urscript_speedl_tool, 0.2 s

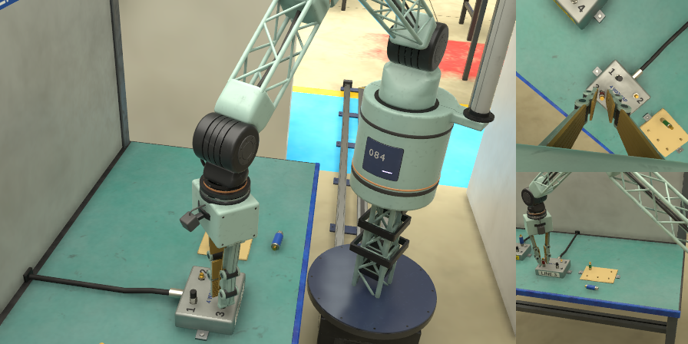R -31 809 845, 0 100 0, -47 0 88, 23. Base. Camera 1771, 3 53 85, 100 -5 0

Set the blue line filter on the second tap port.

speedl(in_tool([-0.006, 0.005, -0.087, 0.00, 0.01, -0.02]), a=5)
rq_move(204)
set_base([0.000, 0.000, 0.00])
